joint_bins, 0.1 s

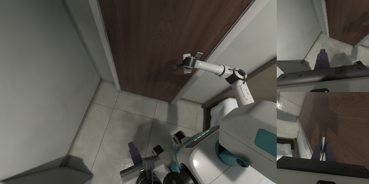R joints 83 38 -77 89 -132 106 -21, 595 -328 963, 33 -49 -81, 80 -32 52, 16. L joints 52 117 13 131 -51 91 31, 277 323 1222, 62 -2 -78, -15 -98 -10, 0. Torso joints 332. Camera 265 311 1779, 34 -22 -91, -50 -87 2

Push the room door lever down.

129 125 121 130 130 131 137 3 133 124 124 132 126 129 130 0 133
